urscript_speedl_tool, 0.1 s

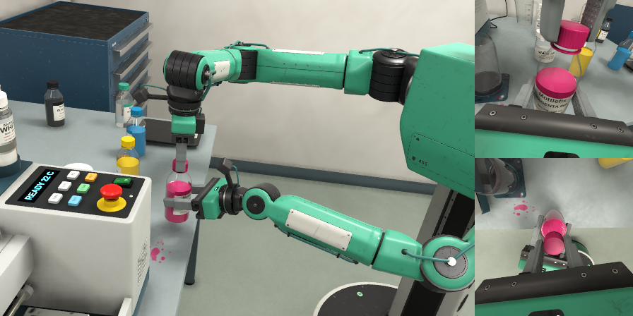R -73 466 847, -1 100 1, -12 -1 99, 33. L -79 557 849, -91 25 34, 35 -1 94, 56. Camera 650, 5 46 89, 99 -11 0

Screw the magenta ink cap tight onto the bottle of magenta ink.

speedl(in_tool([0.005, -0.001, 0.003, -0.04, 0.01, 2.08]), a=5) # right
rq_move(255) # right
speedl(in_tool([0.000, 0.000, 0.000, 0.00, 0.00, 0.00]), a=5) # left
rq_move(147) # left
